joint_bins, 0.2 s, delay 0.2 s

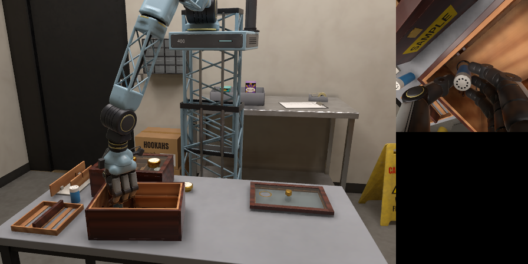R joints -12 80 -19 85 25 23 -81, 708 -75 889, -8 -17 -98, 42 89 -19, 30, tips 0 -26 175, 30 20 177, 0 27 180, -30 19 177. Torso joints 890. Base. Camera 1521 530 1394, -90 -34 -28, -35 94 0

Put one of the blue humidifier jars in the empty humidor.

128 128 128 128 128 128 128 24 128 128 128 128 128 128 128 128 128 128 128 128 128 128 128 128
